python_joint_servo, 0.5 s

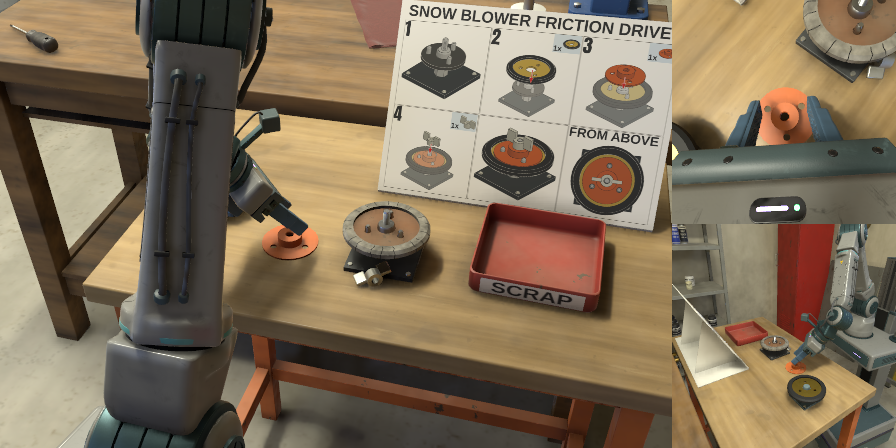R joints -12 28 28 118 -72 51 -54, 531 168 51, 50 -36 -79, -58 -82 0, 50. Torso joints 458. Camera -225 -336 718, 69 39 -60, 48 -88 -2
arm.servo_j([-0.202, 0.488, 0.485, 2.058, -1.263, 0.892, -0.939])
arm.gripper.move(0.050)
torso.move(0.458)

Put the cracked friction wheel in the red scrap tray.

arm.servo_j([-0.082, 0.288, 0.473, 2.111, -1.103, 0.844, -0.947])
